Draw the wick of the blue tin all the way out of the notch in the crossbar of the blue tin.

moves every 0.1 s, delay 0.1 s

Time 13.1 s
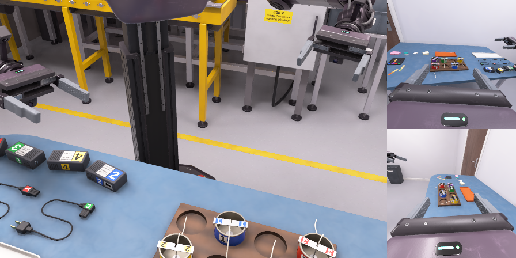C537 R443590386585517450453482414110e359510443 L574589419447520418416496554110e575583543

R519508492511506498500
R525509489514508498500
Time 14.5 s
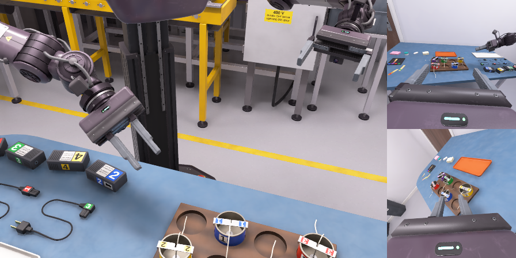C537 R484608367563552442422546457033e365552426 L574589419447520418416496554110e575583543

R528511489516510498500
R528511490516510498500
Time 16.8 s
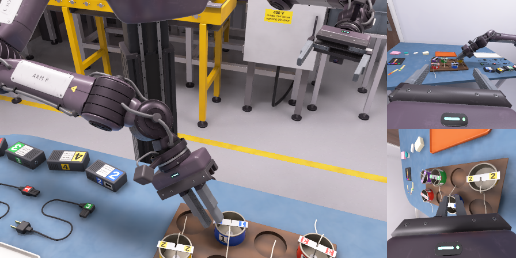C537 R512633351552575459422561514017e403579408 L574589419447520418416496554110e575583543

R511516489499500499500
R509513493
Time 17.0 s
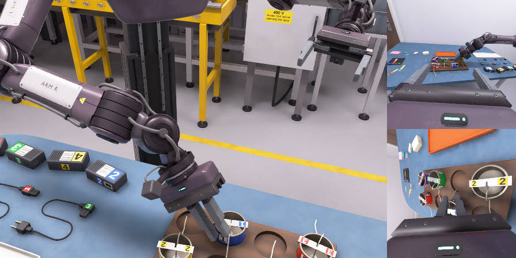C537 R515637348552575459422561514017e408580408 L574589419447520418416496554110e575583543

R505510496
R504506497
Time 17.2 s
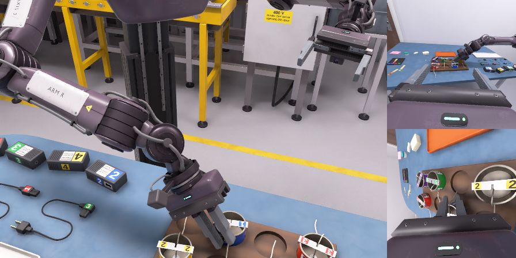C537 R517640346552575458422562513017e410581408 L574589419447520418416496554110e575583543

R501503498
hold
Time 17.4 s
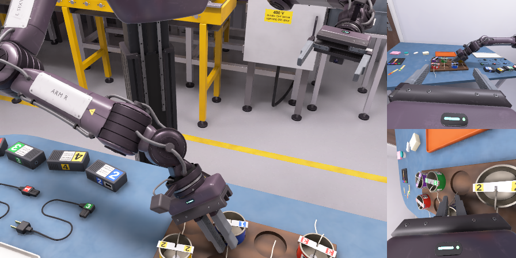C537 R518641346552574458422562513017e412582407 L574589419447520418416496554110e575583543

hold
R499499501500500500493
hold
R499499500500500500493
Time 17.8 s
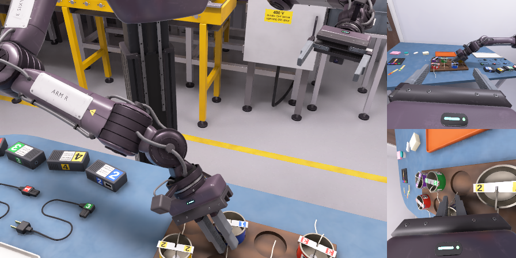C537 R518641346552575458422562513017e412582407 L574589419447520418416496554110e575583543

hold
R499499501500500500496
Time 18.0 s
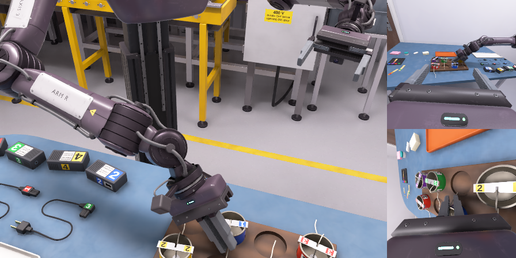C537 R518641345552575458422562513010e412582407 L574589419447520418416496554110e575583543

hold
hold
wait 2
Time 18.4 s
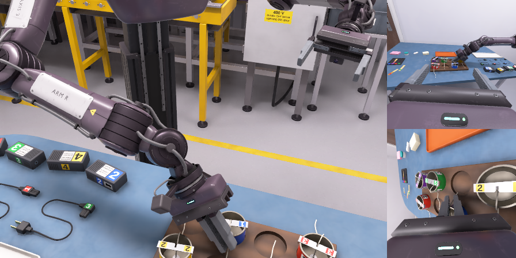C537 R518641346552575458422561513010e412582407 L574589419447520418416496554110e575583543

R498499500500500500497
hold
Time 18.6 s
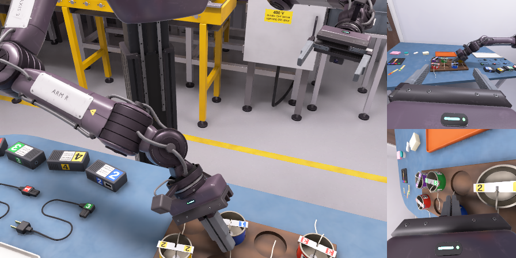C537 R518641346552575458422561513002e412582407 L574589419447520418416496554110e575583543

hold
hold
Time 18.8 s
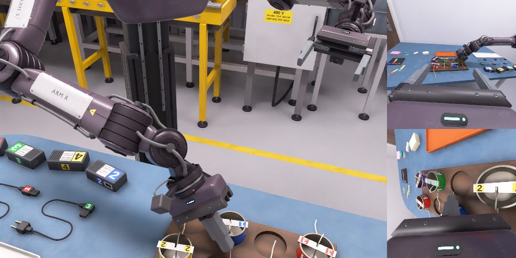C537 R518641345552575459422561513000e412582407 L574589419447520418416496554110e575583543

hold
R498493502
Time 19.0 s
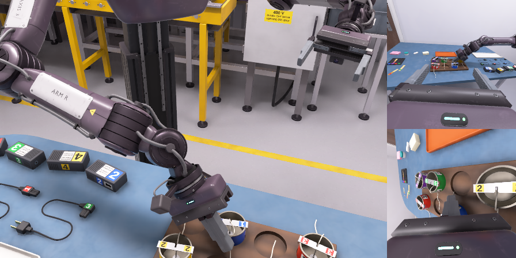C537 R518641345552575459422561513000e412582407 L574589419447520418416496554110e575583543

R497485503
R496478504
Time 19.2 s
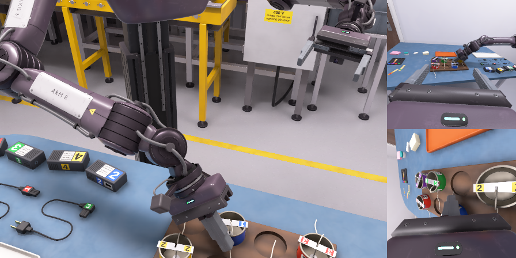C537 R518640346552575458422561513000e412581407 L574589419447520418416496554110e575583543

R496474506
R501478513
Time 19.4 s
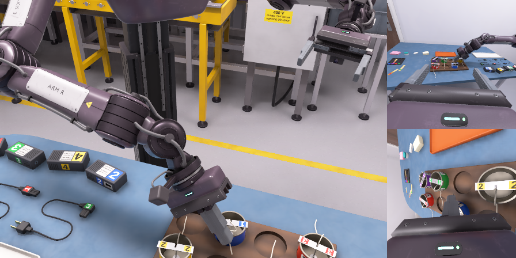C537 R517636346552575458422561513000e411580407 L574589419447520418416496554110e575583543

R508485519
R510493524
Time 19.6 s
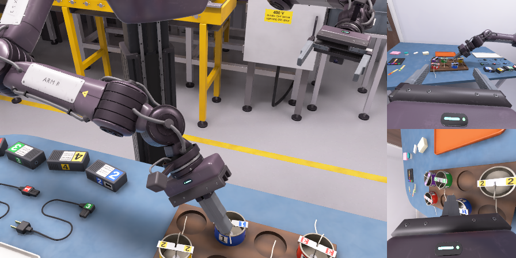C537 R518630349552575458422561513000e409580407 L574589419447520418416496554110e575583543

R509497528
R506500531
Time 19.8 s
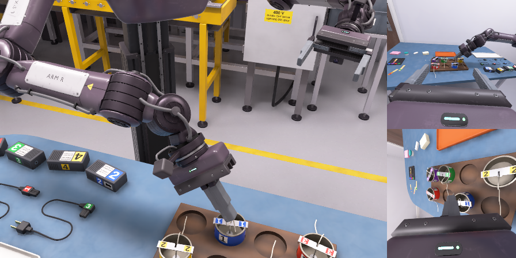C537 R520629354552575458422561513000e410580407 L574589419447520418416496554110e575583543

R504501530
R503507526
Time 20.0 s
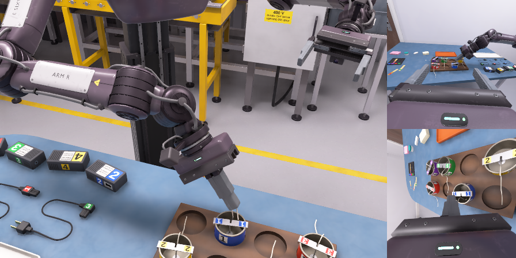C537 R522629361552575458422561513000e410582408 L574589419447520418416496554110e575583543

R503513521
R502518514
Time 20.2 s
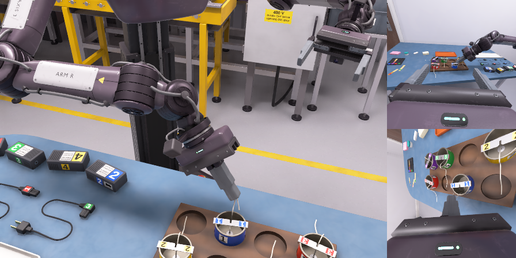C537 R523630367552575458422561513000e409583410 L574589420447520418416496554110e575583543

R500520508
R499518504
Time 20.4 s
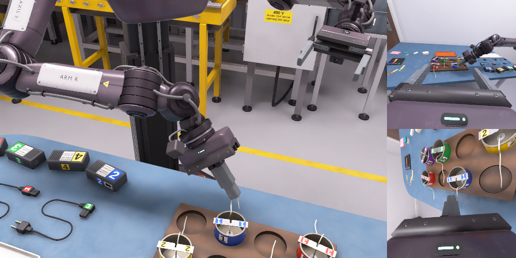C537 R523634370552575458422561513000e409584411 L574589419447520418416496554110e575583543

R499513503
R499506502
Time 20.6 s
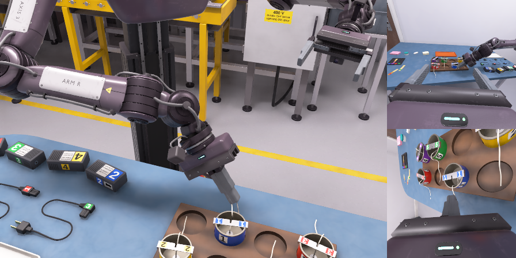C537 R523639371552575458422561513000e409585412 L574589419447520418416496554110e575583543

hold
hold
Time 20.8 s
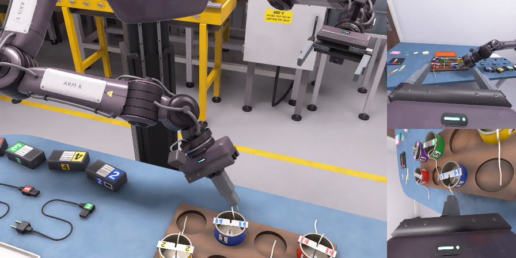C537 R524640371552575459422561513000e409585412 L574589419447520418416496554110e575583543

hold
R499499501500500500522
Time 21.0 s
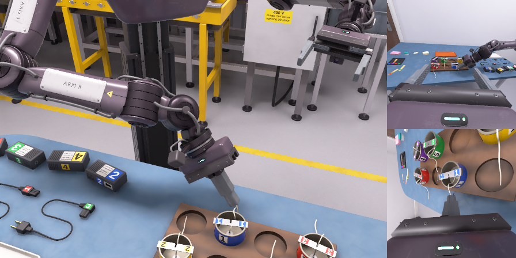C537 R524640371552575459422561513000e409585412 L574589419447520418416496554110e575583543

hold
hold
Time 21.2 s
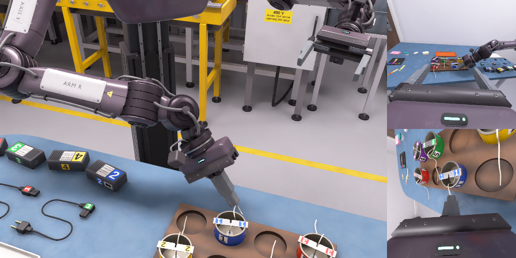C537 R523640371552575459422561513000e409585412 L574589419447520418416496554110e575583543

hold
hold
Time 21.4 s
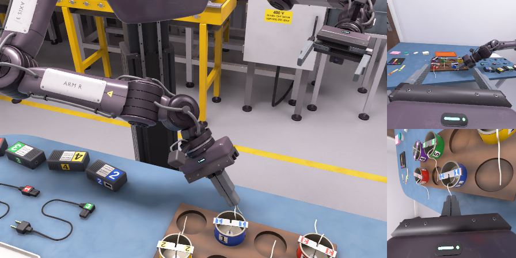C537 R524640371552575459422561513008e409585412 L574589419447520418416496554110e575583543

hold
R499498500
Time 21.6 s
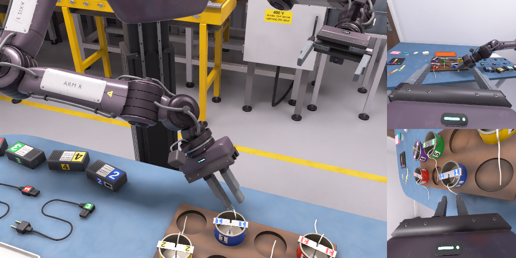C537 R524640371552575459422561513022e409585412 L574589419447520418416496554110e575583543

R498490501
R498480502500500499528
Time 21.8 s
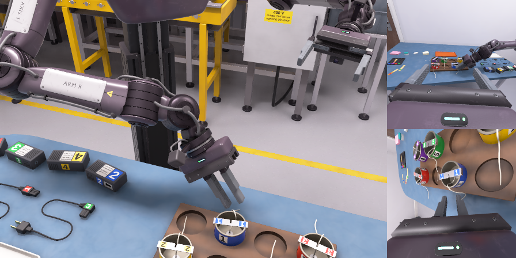C537 R524640371552575459422561513022e409585412 L574589419447520418416496554110e575583543

R497467502e499493494
R496458503
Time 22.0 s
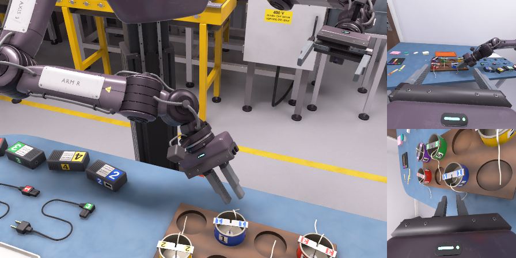C537 R523636372552575459422562513022e408585411 L574589419447520418416496554110e575583543

R496457502
R496460502
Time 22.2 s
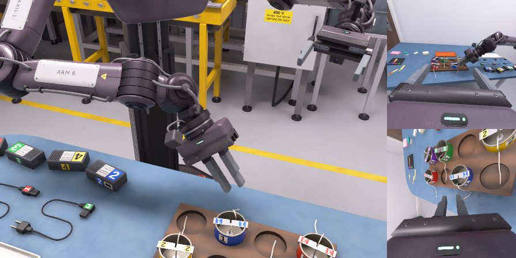C537 R523627372553574459423562513022e408583410 L574589419447520418416496554110e575583543

R497467502
R497474501
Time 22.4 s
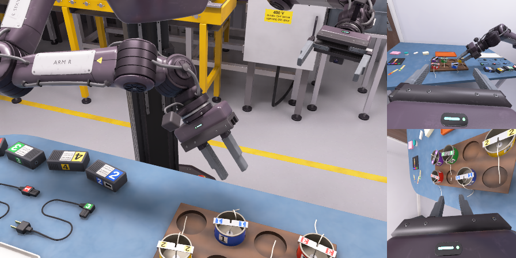C537 R522618373553574459423562513043e409582409 L574589419447520418416496554110e575583543

R498486501
hold
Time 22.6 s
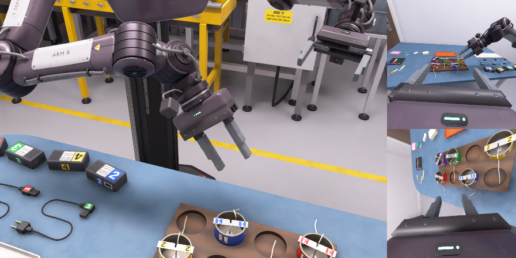C537 R522612373552574458423562513050e411581407 L574589419447520418416496554110e575583543

hold
hold
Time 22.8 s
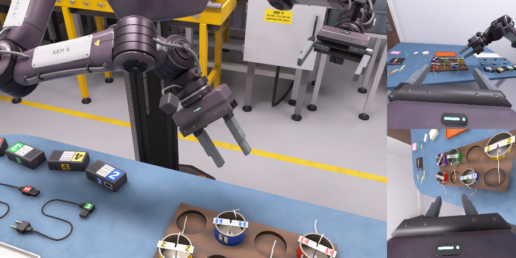C537 R522611373552574459423562513050e411581407 L574589419447520418416496554110e575583543

hold
hold
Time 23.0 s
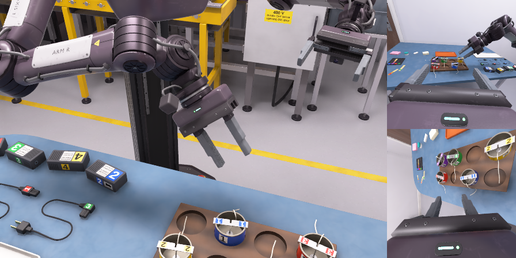C537 R522611373552575459422562513050e411581407 L574589419447520418416496554110e575583543

hold
hold
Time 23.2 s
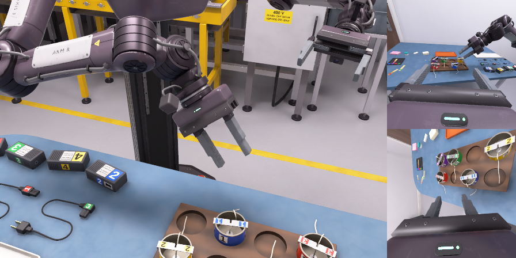C537 R522611373552575459422562513050e411581407 L574589419447520418416496554110e575583543

hold
hold
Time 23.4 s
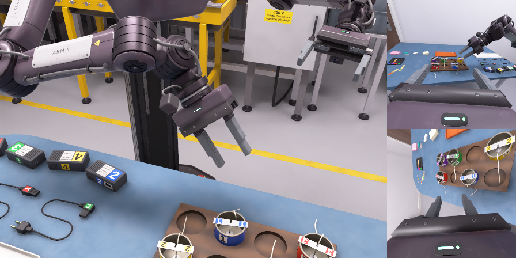C537 R522611373552575459422562513050e411581407 L574589419447520418416496554110e575583543

done
